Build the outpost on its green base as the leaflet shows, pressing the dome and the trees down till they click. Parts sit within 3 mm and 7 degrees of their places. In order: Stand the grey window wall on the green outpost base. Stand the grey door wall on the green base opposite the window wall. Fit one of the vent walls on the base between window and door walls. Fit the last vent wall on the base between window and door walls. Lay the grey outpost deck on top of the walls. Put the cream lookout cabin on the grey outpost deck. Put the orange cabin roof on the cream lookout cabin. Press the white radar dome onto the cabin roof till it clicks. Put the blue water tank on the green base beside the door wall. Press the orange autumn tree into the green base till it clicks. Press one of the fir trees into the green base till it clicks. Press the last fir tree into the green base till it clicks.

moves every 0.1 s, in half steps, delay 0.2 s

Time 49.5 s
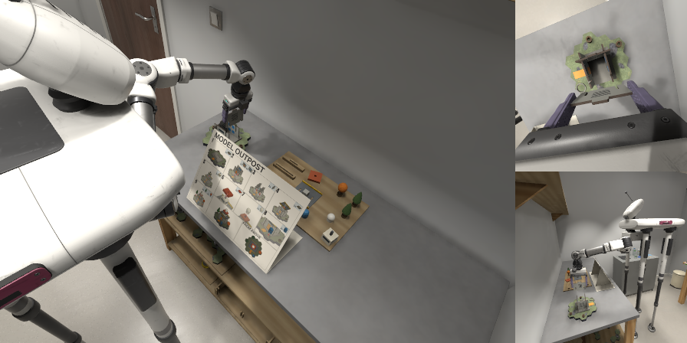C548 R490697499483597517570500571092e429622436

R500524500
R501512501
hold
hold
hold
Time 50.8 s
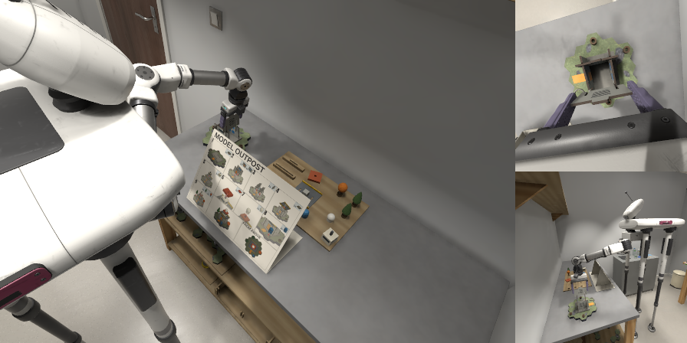C548 R490706500482597518570500572092e430626438

R499534501
R500530500
R499526499
R500526500
R500534500
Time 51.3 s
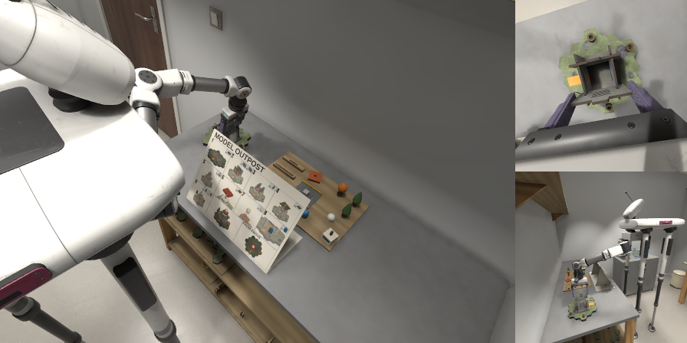C548 R490714500482597518570500572092e430630439

R500536500
R499526501
R500512500
hold
hold
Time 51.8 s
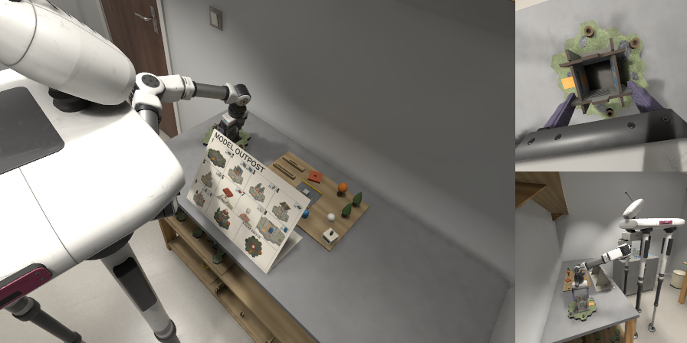C548 R490721500482597518570500572092e431634440

hold
hold
hold
R500502500500500500515
hold
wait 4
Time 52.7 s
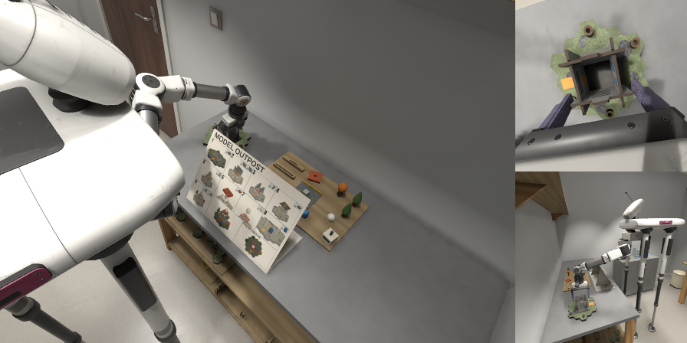C548 R490722500482597518570500572107e431634440

R501486499
R503460497
R507430493500500500495
R513408487500502500500
R530418473500512500500
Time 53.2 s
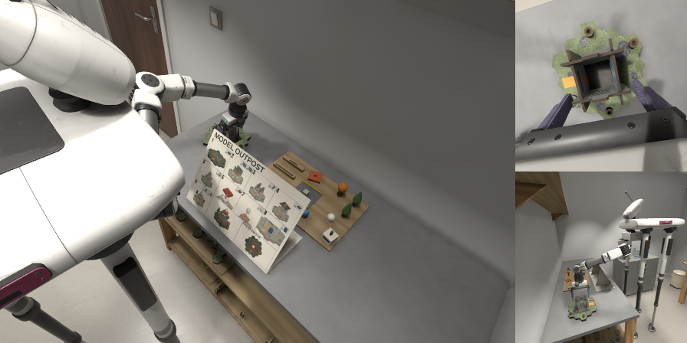C548 R490714500482597518570500572107e430630439

R548452455501526501495
R562484443501536501500
R568498441501538501495
R568504441501538501500
R568506441501538501495
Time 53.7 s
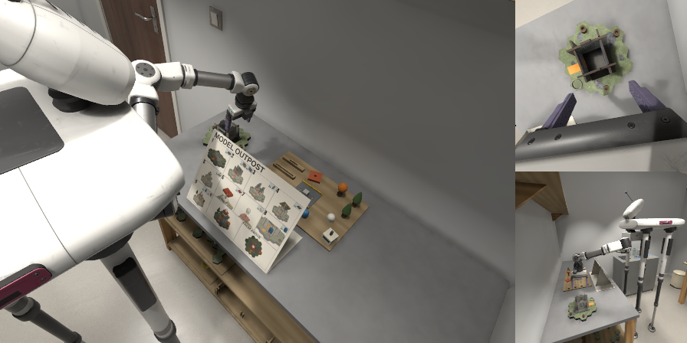C548 R503702488486596523584499554091e432622437

R566506439501538501500
R566508439501538501495
R568508441503538500500
R569510439503538500495
R568512438503538500500
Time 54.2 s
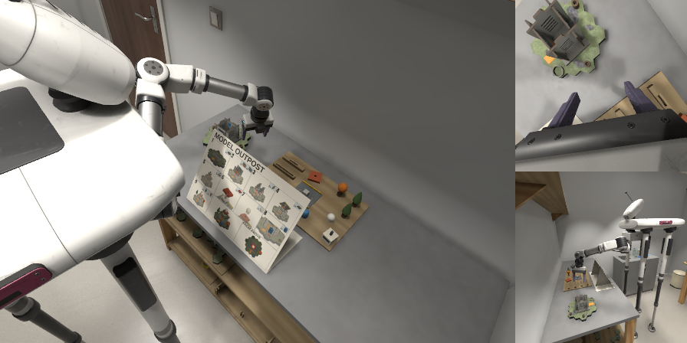C548 R519704474492596528597500526081e439621438

R566512439500538500495
R566512439501538499500
R568512438501538499495
R568514438503540500500
R569516439503538500495
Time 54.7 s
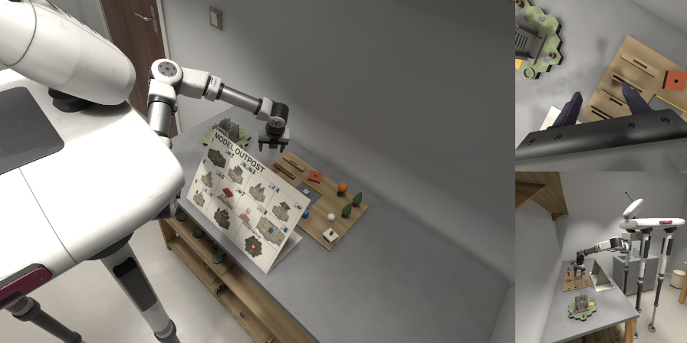C548 R536707458503595531600500491066e450622440

R568518438501538499500
R568518438501538499495
R568518438501538499500
R568518438501538499495
R566524439501538499500
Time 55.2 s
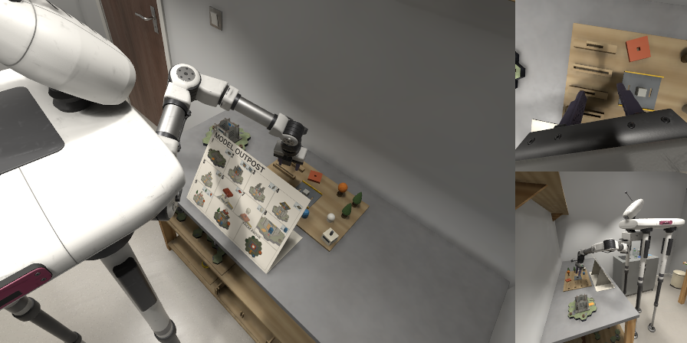C548 R554711442514595530591500458056e463626440

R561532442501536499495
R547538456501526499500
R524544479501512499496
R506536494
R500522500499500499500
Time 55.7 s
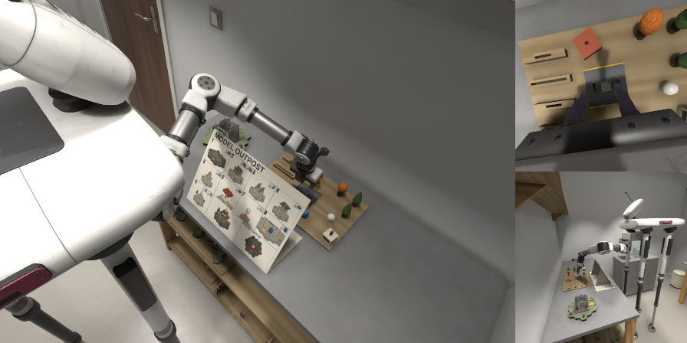C548 R569719428522594526575500433042e475633440

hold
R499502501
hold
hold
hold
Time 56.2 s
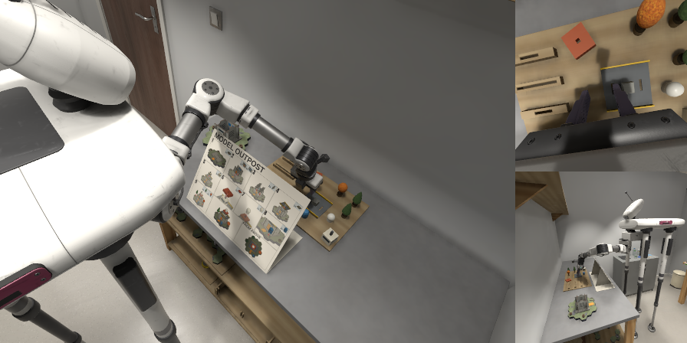C548 R569723428523594525574500433042e475635440

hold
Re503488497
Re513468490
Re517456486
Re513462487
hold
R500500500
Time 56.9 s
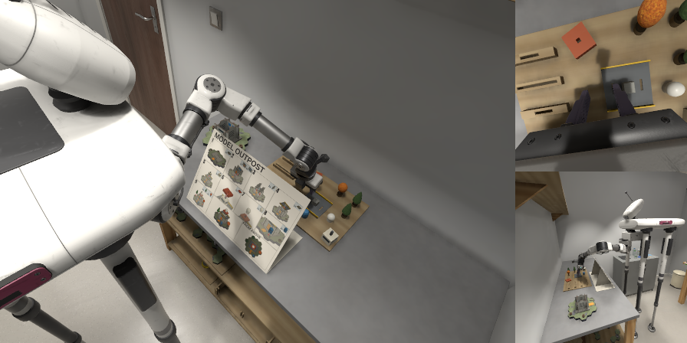C548 R569723428523594525574500433042e478628438

hold
hold
R511500486500502500500
R521500473500504500500
R530500465500506500500
R531500463503506500500
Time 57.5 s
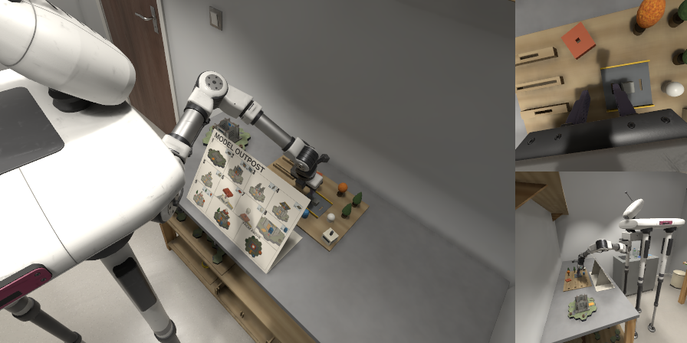C548 R571723426523594525574500433042e480628437

R528500466501506499500
R521500473500504500500
R513500484
R506500492500502500500
hold
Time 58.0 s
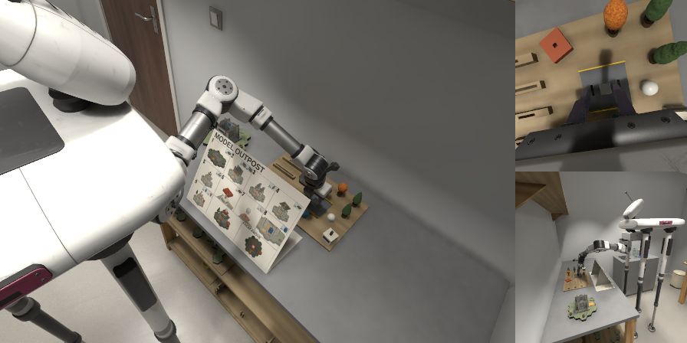C548 R577723418524594524571500429042e487629435

hold
hold
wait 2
R504518504
R507534507
R506538508
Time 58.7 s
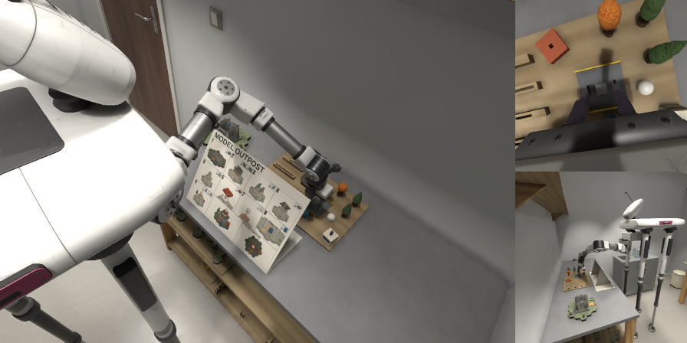C548 R578723418525594524570500429042e488630435

R504528504500498500495
R503516503
R501508501500500500500
R500504500500500500495
hold
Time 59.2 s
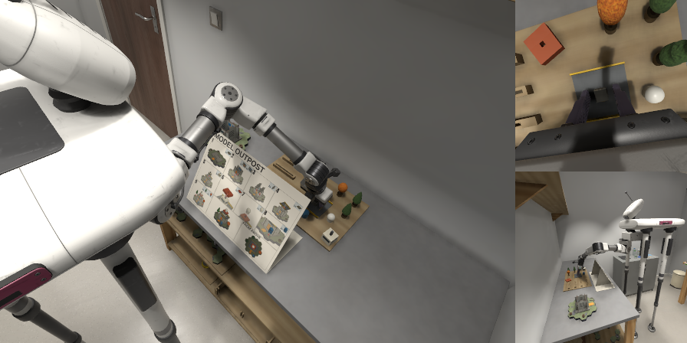C548 R579731419524594525571500429037e490634435

R500500500500500500495
hold
R500500500500500500495
hold
R500500500500500500495
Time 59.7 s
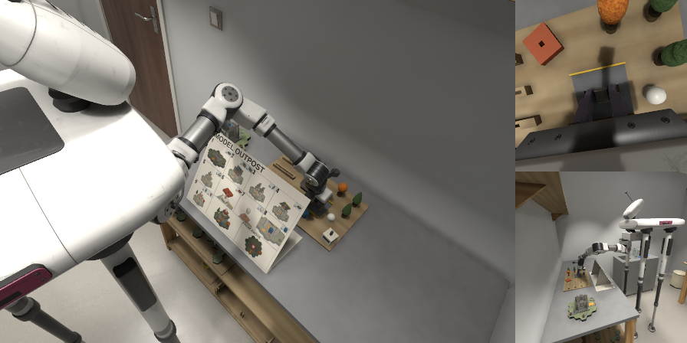C548 R579731419524594524571500429022e490634435

hold
R500500500500500500495
hold
R500494500
R496472504
R487448513
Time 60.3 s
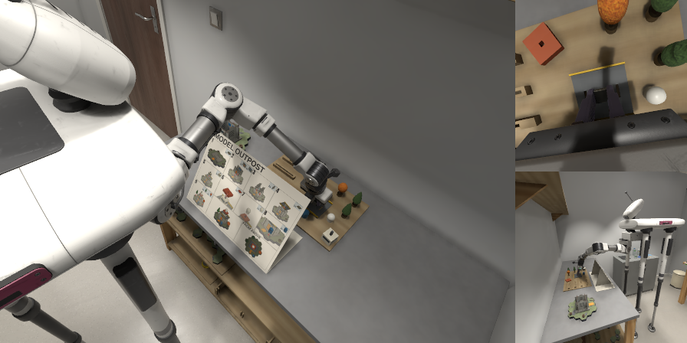C548 R579730419524594524571500429021e490634435

R463442534
R439450555e426454514
R424460574
R421464576e398484520
R418468576e390502520
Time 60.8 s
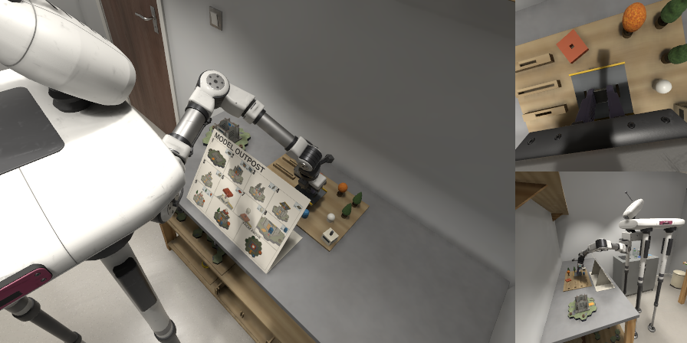C548 R566717432524594525571500429021e475624438

R418470576
R419470578
R418472576500498500500e397510501
R418474576e400520499
R417478578
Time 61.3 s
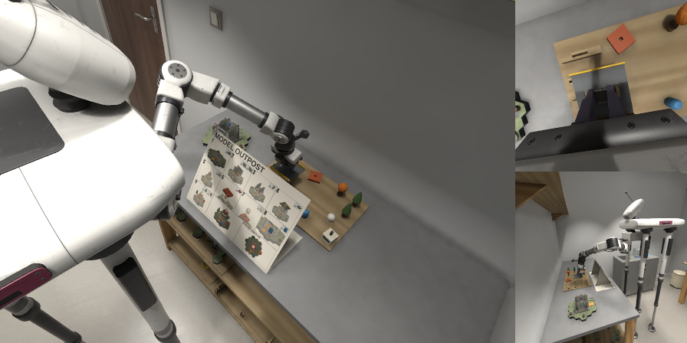C548 R547710449524594525571500430021e447623440

R418478579
R419476578
R418478576
R417478578
R417480578500498500500
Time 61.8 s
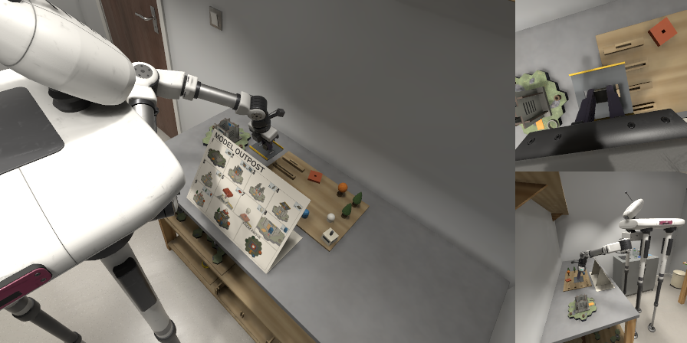C548 R523704472524594524571500430021e426624436

R417482578
R417484578
R417486581
R418488579
R418490576501498499500
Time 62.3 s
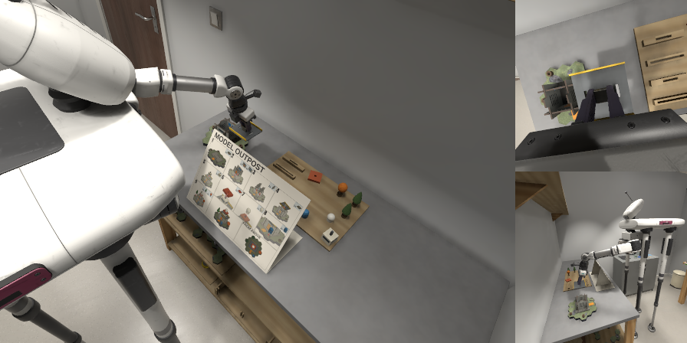C548 R503700490523594524572500430021e412626431

R424500571
R434512561
R462526535
R487534513
R500526500
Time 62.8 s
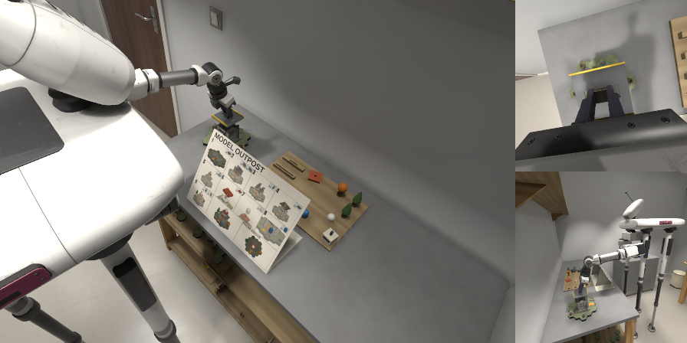C548 R485702506524594524572500431021e407632429

R501512499
hold
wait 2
R500500500
hold
hold
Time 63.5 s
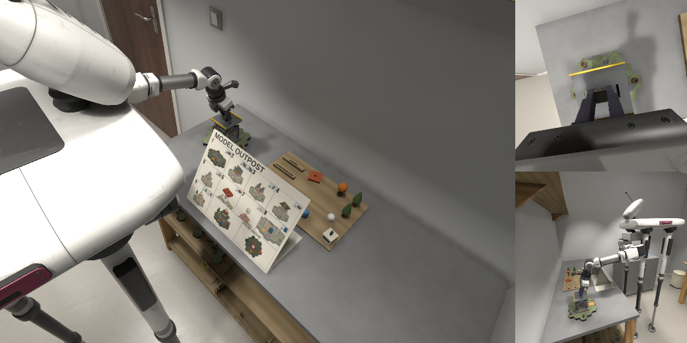C548 R486705506524594525572500431021e407634429

R501512499500500503500
R504526496
R504530496
R501526499
R500518500
R500510500
R500504500
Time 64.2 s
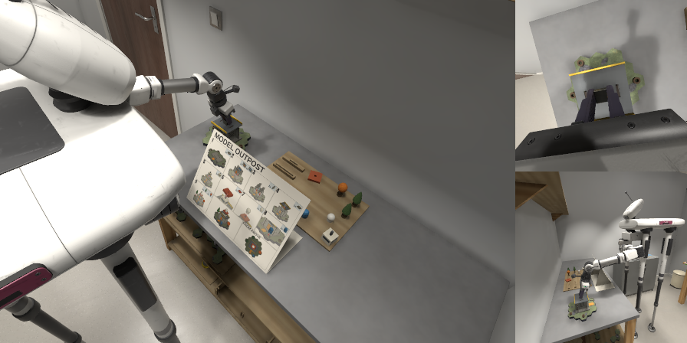C548 R486710505523594525572501431021e408636430

R500504500
hold
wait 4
R500502500499500501510
R500502500499500501505
hold
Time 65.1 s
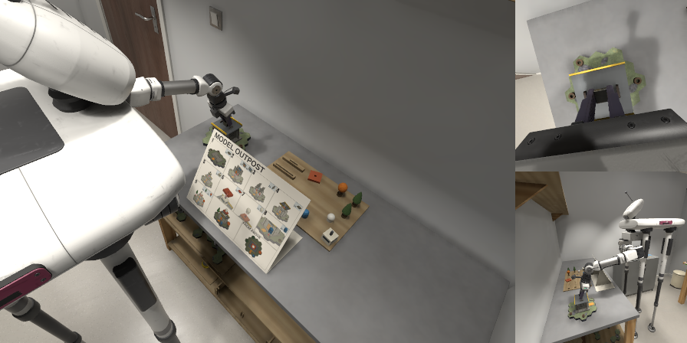C548 R486711506523594524572501431021e408637431

hold
hold
hold
R499486499
R496460496
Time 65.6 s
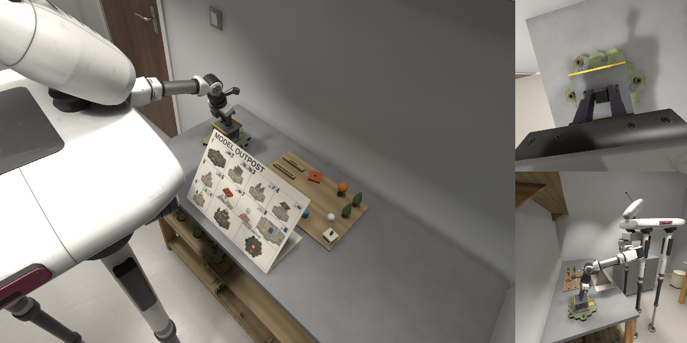C548 R486712505522594524572501431026e408637431

R503438483500500500534
R521434459499502501500
R544450436496502504500
R561474422494502506500
R571492412493502507500
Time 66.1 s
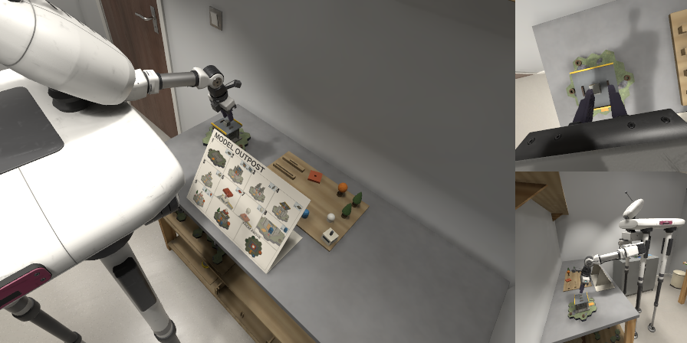C548 R492698496521595523572501430037e408628428

R573498409493504507500
R572498411493504504500
R572500411493502504500
R572500411493502507500e542508523
R572502411493504507500e550518527
